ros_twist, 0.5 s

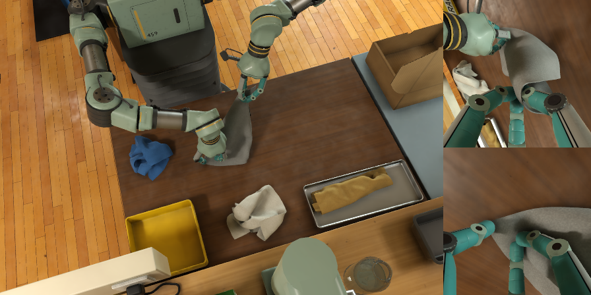R 502 46 816, -1 0 -100, -17 98 0, 21, tips 0 -40 147, 7 3 146, -7 3 146. L 419 182 994, 30 -35 -89, -95 -8 -29, 0, tips 0 7 148, 4 -6 147, -7 -4 148. Base. Camera 1003 17 1953, -42 5 -91, 27 96 -7

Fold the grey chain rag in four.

right_twist: {linear: {x: 0.001, y: 0.000, z: 0.000}, angular: {x: 0.00, y: 0.00, z: 0.00}}
right_gripper: {position: 0.000}
right_thumb: {thumb_x: 0.000, thumb_y: 0.045, thumb_z: -0.002}
right_index: {index_x: -0.011, index_y: -0.006, index_z: -0.008}
right_middle: {middle_x: 0.010, middle_y: -0.006, middle_z: -0.006}
left_twist: {linear: {x: 0.000, y: 0.000, z: 0.000}, angular: {x: 0.00, y: 0.00, z: 0.00}}
left_gripper: {position: 0.033}
left_thumb: {thumb_x: 0.000, thumb_y: 0.000, thumb_z: 0.000}
left_index: {index_x: 0.000, index_y: 0.000, index_z: 0.000}
left_middle: {middle_x: 0.000, middle_y: 0.000, middle_z: 0.000}
cmd_vel: {linear: {x: 0.000, y: 0.000}, angular: {z: 0.000}}
